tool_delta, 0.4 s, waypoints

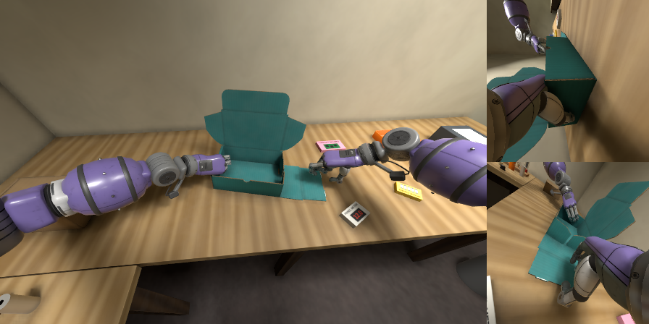R 269 441 348, -16 99 5, -93 -17 31, 26, tips 16 18 106, 16 76 107, 6 43 74, -10 40 66. L -86 444 416, 11 62 78, -99 8 7, 5, tips 14 -36 125, 20 -55 125, 4 -57 126, -12 -59 122. Base. Head 0 46. Camera 474, 0 72 69, 100 0 0

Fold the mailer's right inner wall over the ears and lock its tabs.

R501497531500500500501t500500500i500499500m500500500r500500500 L504503507500496500495t502483494i500507497m500506497r499504498 B500500500 E500500
